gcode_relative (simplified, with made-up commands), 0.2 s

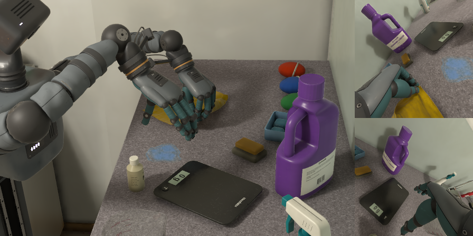R 462 27 214, 0 0 -100, 100 0 0, 96, tips 15 -12 123, 21 106 124, 4 106 125, -13 107 122, -28 104 102. L 387 330 53, 0 0 -100, -94 35 0, 0, tips 15 -39 126, 21 -52 126, 4 -50 126, -13 -47 121, -28 -49 109. Camera 994 -954 879, -40 77 -50, 90 44 -5

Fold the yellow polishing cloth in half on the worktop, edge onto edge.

T2 G91 G1 X22.0 Y-7.2 Z-16.0 A0.1 B0.3 C2.4 S0.0
